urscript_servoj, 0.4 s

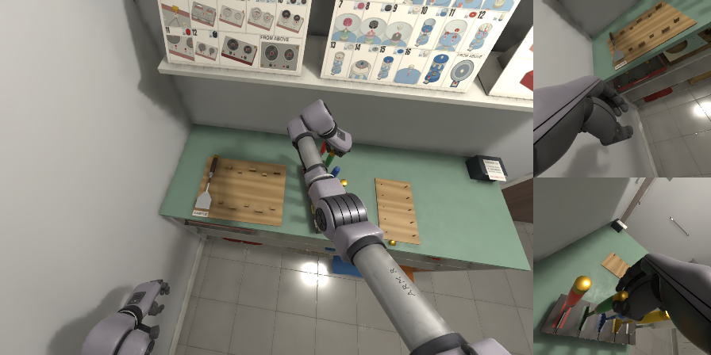R joints 52 -6 33 -39 -97 107, 633 -312 325, 0 -1 -100, -21 -98 0, 16, tips 15 31 124, 22 61 124, 5 63 125, -12 43 56, -28 41 51. L joints -50 28 132 10 -55 20, 195 337 214, -21 0 -98, -98 4 21, 26, tips 15 -26 124, 22 -68 126, 5 -68 126, -11 -40 66, -27 -38 59. Torso joints 761. Base. Camera 222 -7 993, 44 -5 -90, -11 -99 0
servoj([0.9095, -0.1091, 0.5808, -0.6882, -1.6909, 1.8651]) # right
rq_move(212) # right
set_thumb([0.015, 0.031, 0.124]) # right
set_index([0.022, 0.061, 0.124]) # right
set_middle([0.005, 0.063, 0.125]) # right
set_ring([-0.012, 0.043, 0.056]) # right
set_little([-0.028, 0.041, 0.051]) # right
servoj([-0.8702, 0.4932, 2.3034, 0.1818, -0.9650, 0.3477]) # left
rq_move(185) # left
set_thumb([0.015, -0.026, 0.124]) # left
set_index([0.022, -0.068, 0.126]) # left
set_middle([0.005, -0.068, 0.126]) # left
set_ring([-0.011, -0.040, 0.066]) # left
set_little([-0.027, -0.038, 0.059]) # left
set_torso([0.761])
set_base([0.000, 0.000, 0.0000])

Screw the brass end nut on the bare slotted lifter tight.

servoj([0.9100, -0.1104, 0.5759, -0.6899, -1.6834, 1.8611]) # right
rq_move(213) # right
set_thumb([0.015, 0.030, 0.124]) # right
set_little([-0.027, 0.040, 0.051]) # right
servoj([-0.8717, 0.4944, 2.3037, 0.1813, -0.9640, 0.3492]) # left
rq_move(184) # left
set_index([0.023, -0.068, 0.126]) # left
set_ring([-0.012, -0.040, 0.065]) # left
